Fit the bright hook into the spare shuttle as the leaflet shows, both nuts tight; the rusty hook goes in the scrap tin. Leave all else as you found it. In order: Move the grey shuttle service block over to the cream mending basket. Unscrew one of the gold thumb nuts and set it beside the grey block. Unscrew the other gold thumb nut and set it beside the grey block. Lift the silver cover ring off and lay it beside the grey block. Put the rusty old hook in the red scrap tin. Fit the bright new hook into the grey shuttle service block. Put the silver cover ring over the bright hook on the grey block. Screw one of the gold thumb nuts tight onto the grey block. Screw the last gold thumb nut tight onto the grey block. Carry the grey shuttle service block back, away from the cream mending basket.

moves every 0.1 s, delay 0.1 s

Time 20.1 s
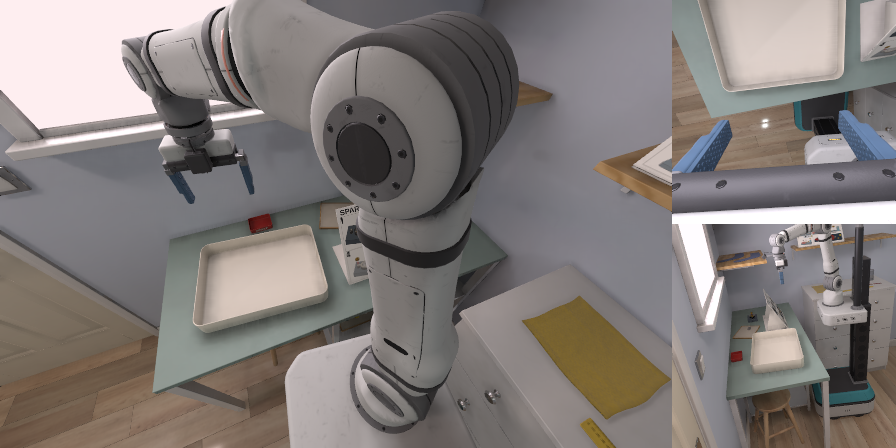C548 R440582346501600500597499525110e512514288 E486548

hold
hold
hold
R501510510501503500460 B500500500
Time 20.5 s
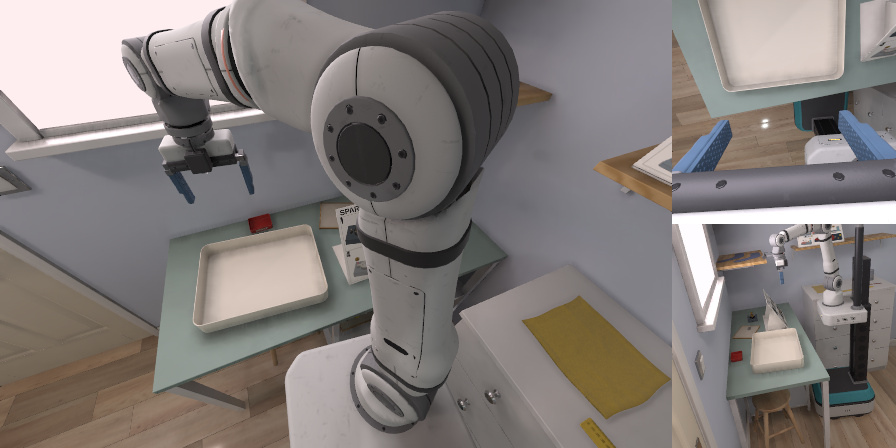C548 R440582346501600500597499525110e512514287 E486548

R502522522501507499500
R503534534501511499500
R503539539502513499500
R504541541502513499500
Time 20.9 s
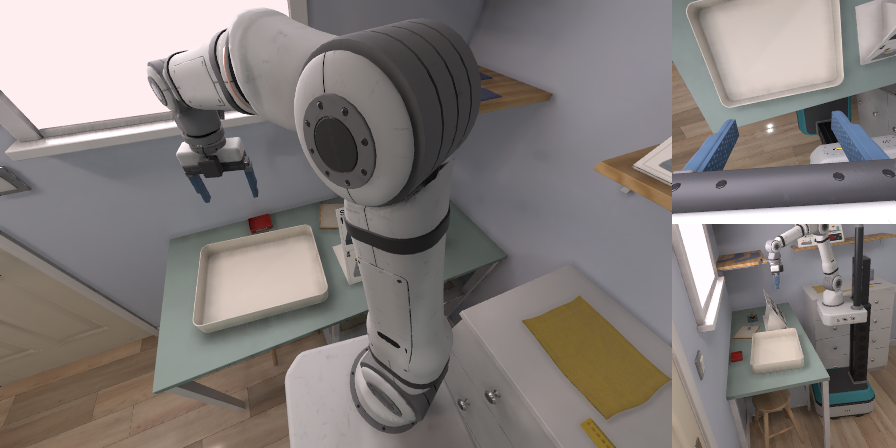C548 R441591355502600501599498515091e509515291 E486548

R505542542502513499500
R504543543502513499500
R504542542503514499500
R504542542503514499500
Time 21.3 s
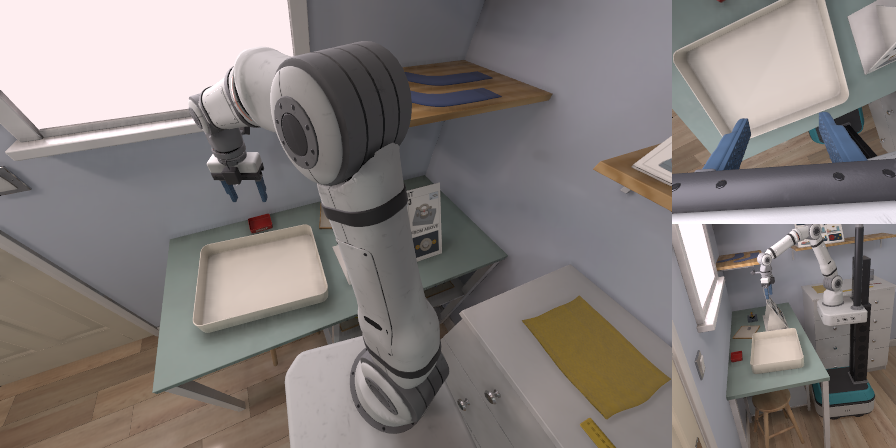C548 R442609372504600503600496496070e501520303 E486548

R505542542503514499500
R504542542503513499500
R504542542503513499500
R504542542503513499500
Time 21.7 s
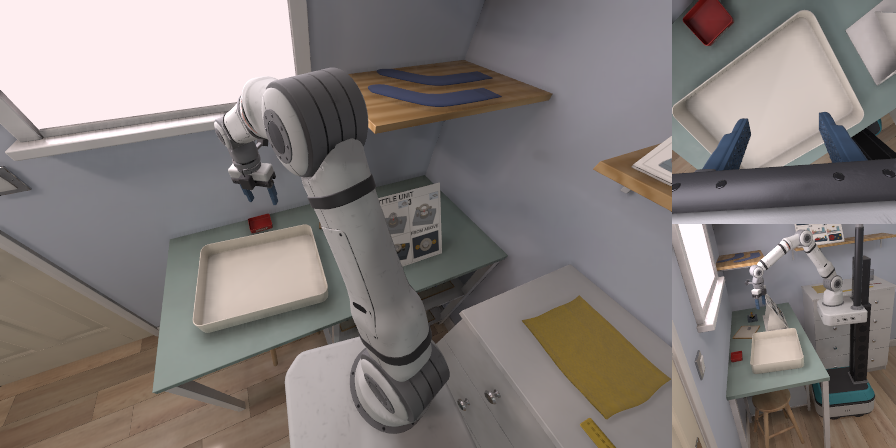C548 R444626389506600505597495478070e494528317 E486548

R505542542503514499500
R505541542503514499500
R506541542503514499500
R508541542503514499500
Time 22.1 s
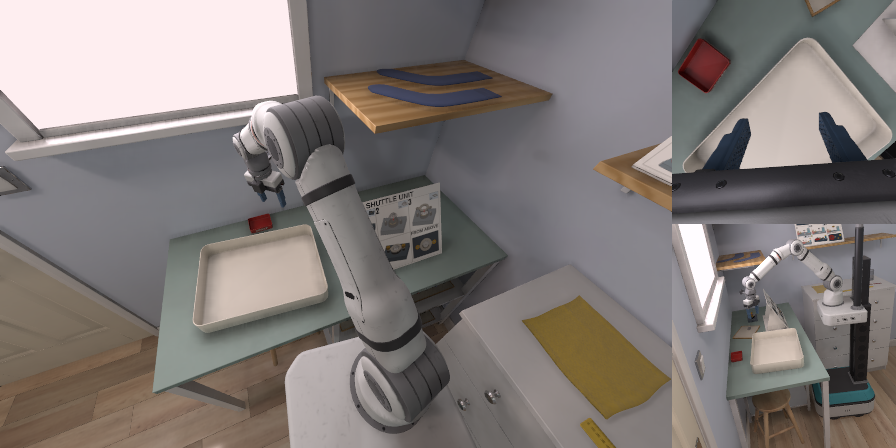C548 R446643406509599507591495459070e489540331 E486548

R511541543503515499500
R514540542504515499500
R518538542504515499500
R523536541504515499500
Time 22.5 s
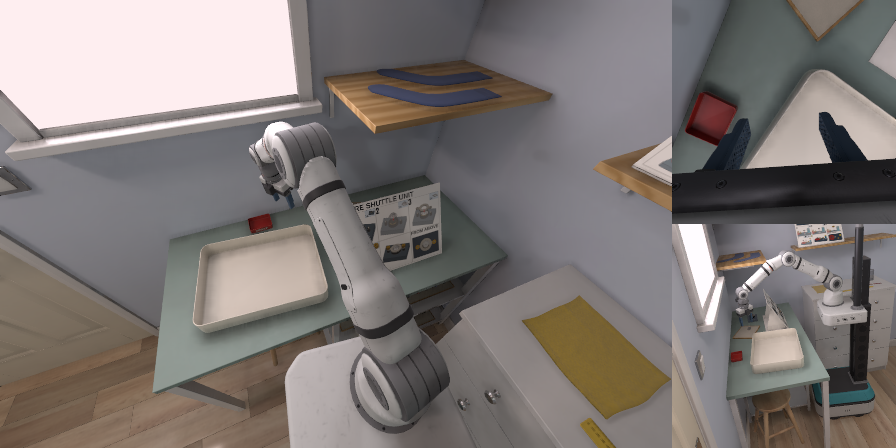C548 R450659422512599509581495441070e486556345 E486548

R527534540503515499500
R532532538503514499500
R537529536503513499500
R542526534503513499500
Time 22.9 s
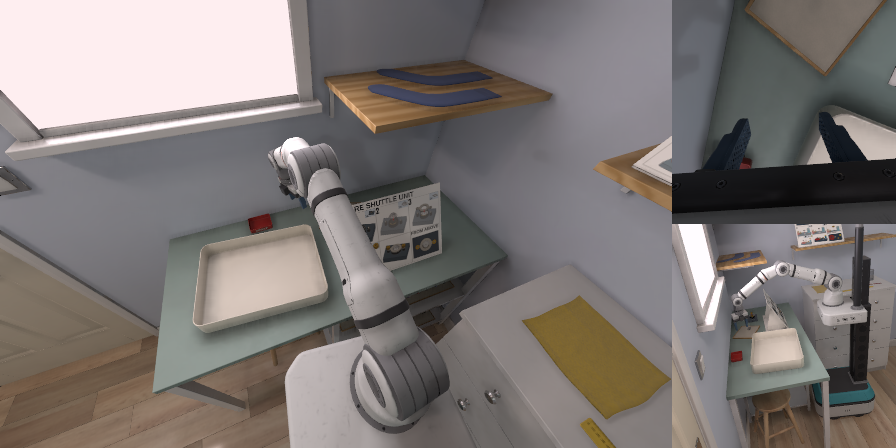C548 R464674440516598509565497424070e490575358 E486548

R545523532503513499500
R548520529503513498500
R550518527503514498500
R552515526503514498500
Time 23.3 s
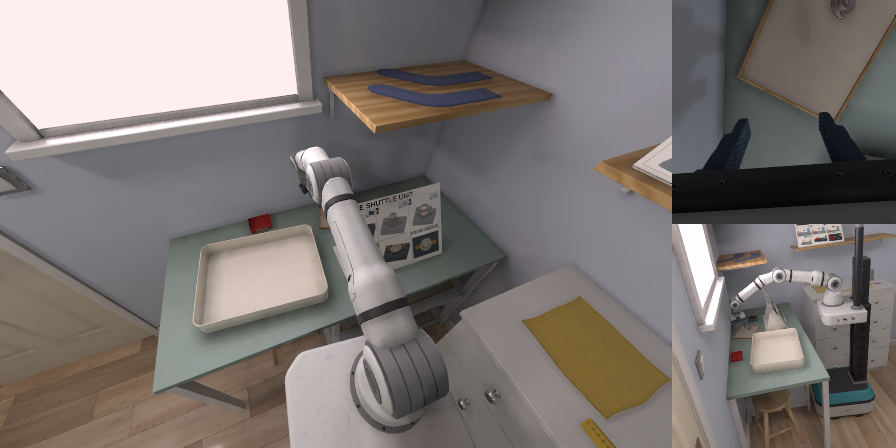C548 R480682451519598510552498415070e496585364 E486548

R553514525502513498500
R554511522502509498500
R555510520503504497500
R557505518503501497500
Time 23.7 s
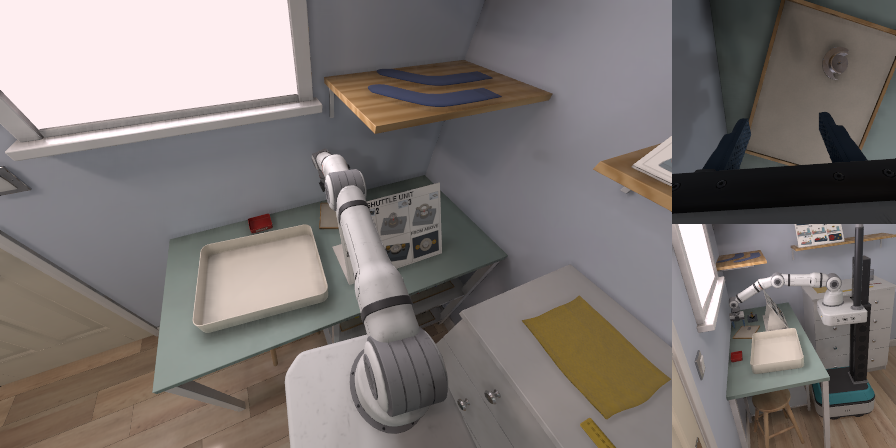C548 R501688461523597509538500408070e506596370 E486548

R558504515502500496500
R559501513502500496500
R559501511502500496500
R559500508502500496500
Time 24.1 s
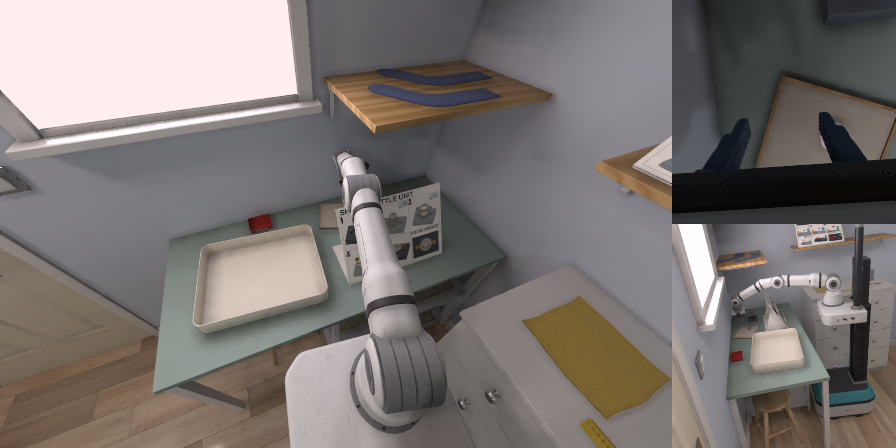C548 R525689467528595512538500407070e517601372 E486548

R558500505501500496500
R555499501501500497500
R552498499501500497500
R550498496501500497500
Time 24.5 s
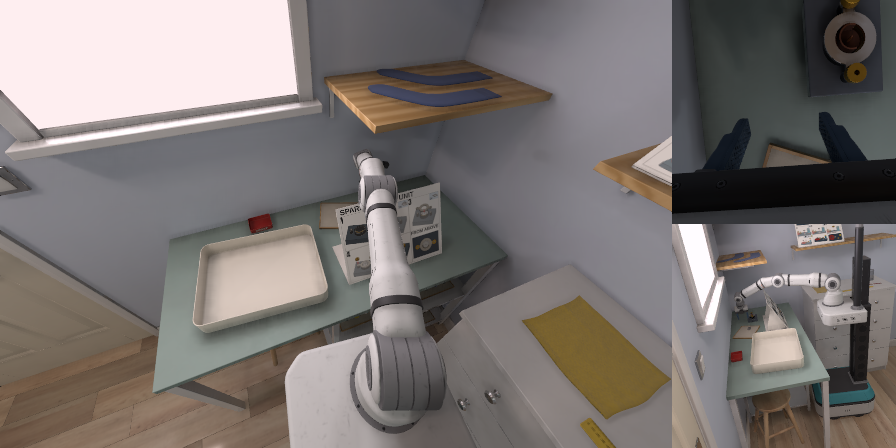C548 R547689469532594513538500408070e528603373 E486548

R549499494501500498500
R548499492501500498500
R544499492501500498500
R533498494501500498500
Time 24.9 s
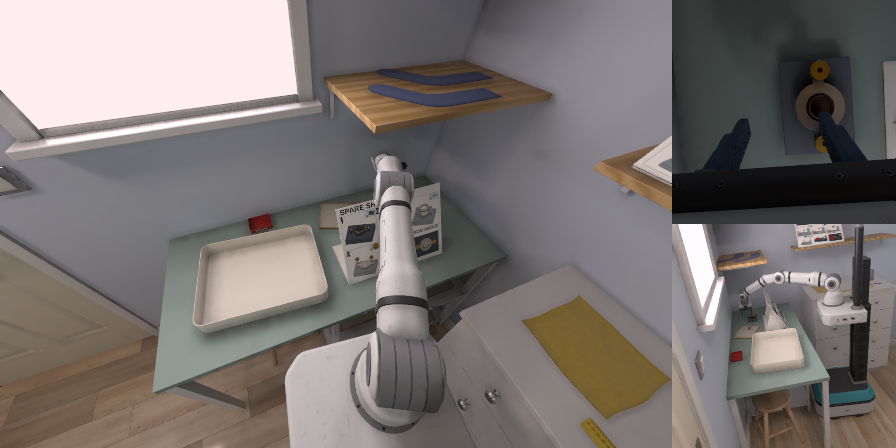C548 R567689467535593514538500408070e538599373 E486548

R522499496
R512500498
hold
hold
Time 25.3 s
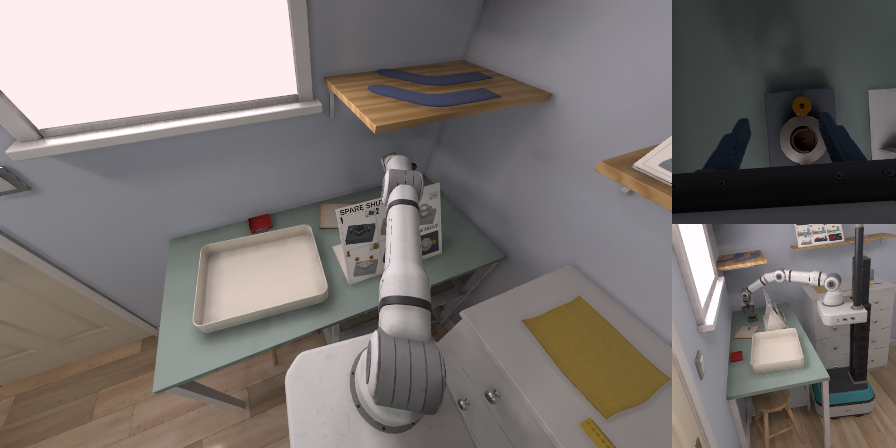C548 R575689465536592515538500408070e543597372 E486548

R499499500
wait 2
R497501493498500505497
R494504486496500510497
R494505484495500512500
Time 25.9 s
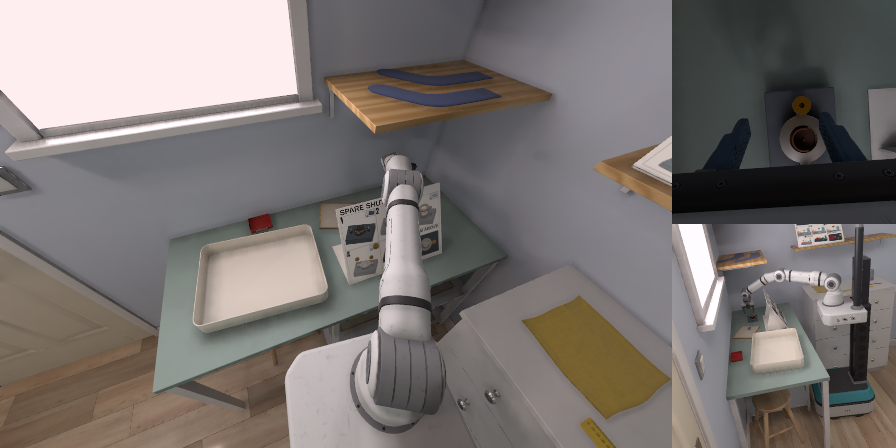C548 R575689464534593514538500408070e543596371 E486548

R494507486496500510500
R496510491497500506500
R498512495499500503500
R499513498
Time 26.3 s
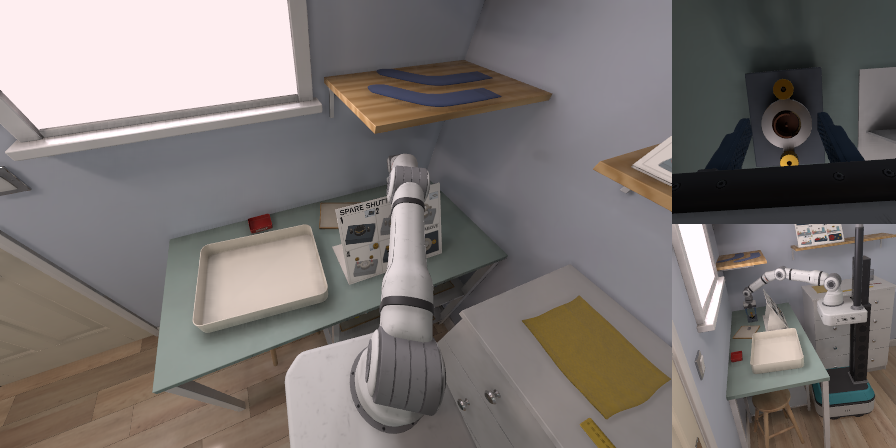C548 R572692459522597509538500408067e546594371 E486548

R500512499
R500507500
hold
hold
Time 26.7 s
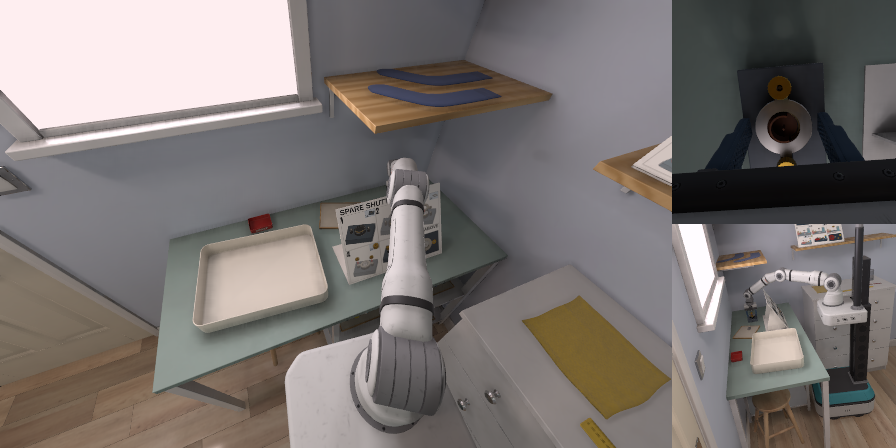C548 R572696459521597509538500408067e546597371 E486548

R500500499500500500477
hold
hold
hold
hold
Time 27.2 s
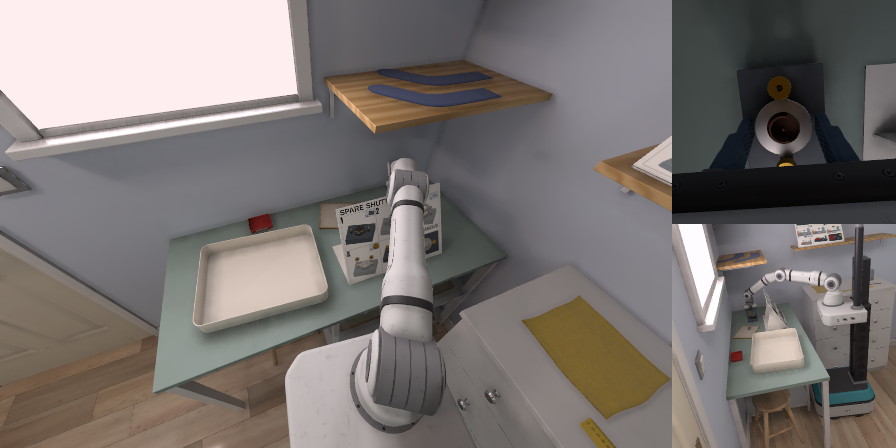C548 R572697459521597509538500407057e546597371 E486548

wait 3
R500497500
R500495500
R500491500
R500486500
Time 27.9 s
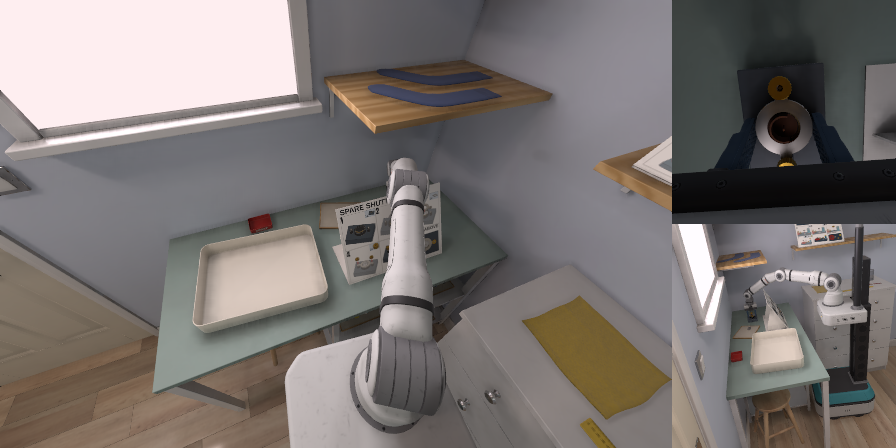C548 R572696458521597509538500408055e546597371 E486548

R500481500
R500477500
R500478500
R499478499
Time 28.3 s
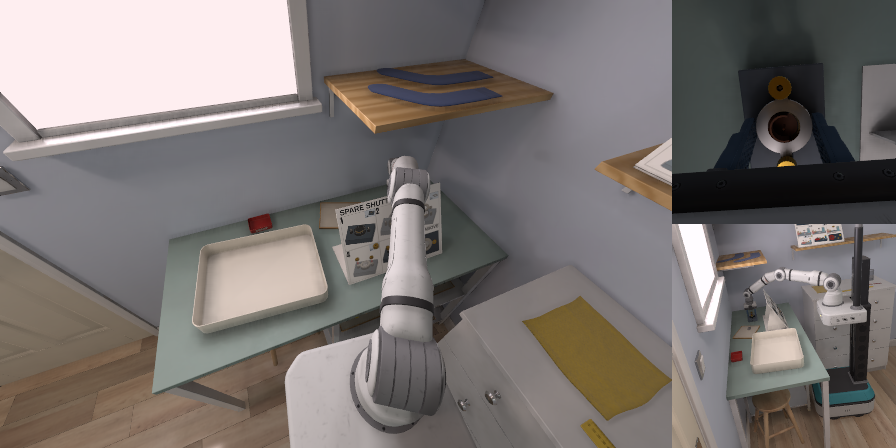C548 R572694458520598508538500407055e546595370 E486548

hold
hold
hold
R500511497
